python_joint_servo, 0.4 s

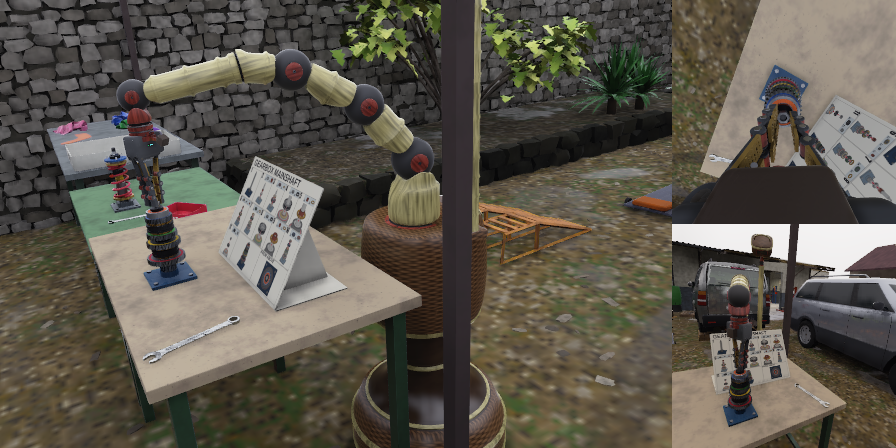R joints 16 39 11 50 0 81 43, 756 -200 241, -1 1 -100, -86 -51 1, 18. Torso joints 106. Base. Camera 985 1333 670, -42 -84 -35, -88 48 -7
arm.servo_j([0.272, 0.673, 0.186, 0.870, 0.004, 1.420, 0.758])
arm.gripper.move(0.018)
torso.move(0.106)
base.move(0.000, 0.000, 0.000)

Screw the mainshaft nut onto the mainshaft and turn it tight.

arm.servo_j([0.269, 0.678, 0.183, 0.866, 0.001, 1.421, 1.692])
arm.gripper.move(0.000)
